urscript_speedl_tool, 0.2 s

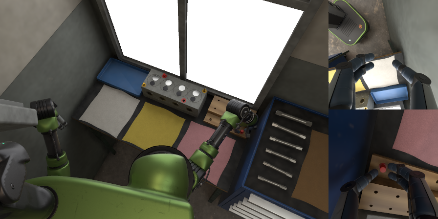R 306 1207 463, -3 100 0, -100 -3 7, 21, tips 0 -20 145, 12 18 147, -12 18 146. L -560 1033 462, 0 100 0, -69 0 72, 40, tips 0 29 146, 12 -28 147, -12 -28 147. Base. Camera 1247, -6 90 44, 100 7 0

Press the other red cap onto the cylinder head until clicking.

speedl(in_tool([-0.001, -0.001, 0.002, 0.00, 0.00, 0.00]), a=5) # right
rq_move(213) # right
set_thumb([0.000, 0.000, 0.000]) # right
set_index([0.000, 0.000, 0.000]) # right
set_middle([0.000, 0.000, 0.000]) # right
speedl(in_tool([0.000, 0.000, 0.000, 0.00, 0.00, 0.00]), a=5) # left
rq_move(174) # left
set_thumb([0.000, 0.000, 0.000]) # left
set_index([0.000, 0.000, 0.000]) # left
set_middle([0.000, 0.000, 0.000]) # left
set_base([0.000, 0.000, 0.00])
